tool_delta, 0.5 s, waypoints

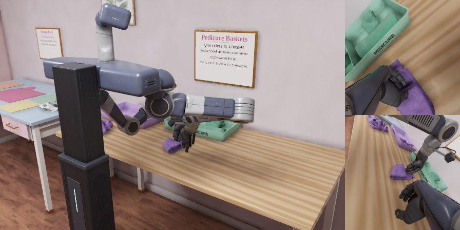R 52 663 1433, -1 100 0, -16 0 99, 28, tips 15 25 125, 21 68 125, 4 69 125, -13 69 121, -28 71 109. L 10 702 1637, -29 88 -38, -58 -48 -66, 13, tips 16 -35 123, 21 -62 124, 4 -64 125, -12 -61 122, -27 -63 109. Base. Camera 751, -1 32 95, 100 2 0

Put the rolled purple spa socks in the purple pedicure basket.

R500500500500500500501t500500500i500500500m500500500l500500500 L500505476520498506509t499507502i500497502m500498501r500495500l500495500 B500500500
